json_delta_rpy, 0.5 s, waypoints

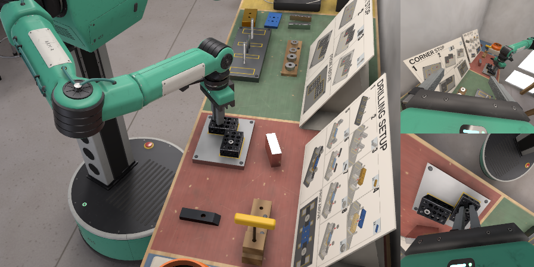R 523 -45 55, 0 0 -100, -89 45 0, 12. L 468 434 332, 65 -68 -33, -71 -70 2, 110. Base. Camera 1074 -786 886, -46 55 -69, 80 59 -7

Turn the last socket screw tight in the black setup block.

{"right": {"position": {"x": 0.5, "y": 1.0, "z": 0.1}, "rotation": {"roll": 0.1, "pitch": -0.1, "yaw": -41.0}, "grip": 0.00}, "left": {"position": {"x": -0.3, "y": 0.1, "z": 0.0}, "rotation": {"roll": 0.0, "pitch": -0.1, "yaw": 0.0}}}
